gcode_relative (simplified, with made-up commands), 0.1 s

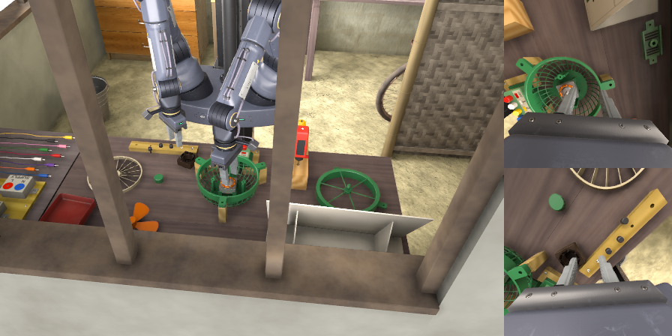R 283 -160 91, 0 0 -100, -70 -71 0, 41. L 504 70 149, 2 6 -100, 93 -37 0, 44. Base. Camera 1463 226 1085, -73 -7 -68, -10 99 1

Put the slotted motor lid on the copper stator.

T2 G91 G1 X12.7 Y3.0 Z-3.4 A0.6 B-0.1 C-3.9 S43.9
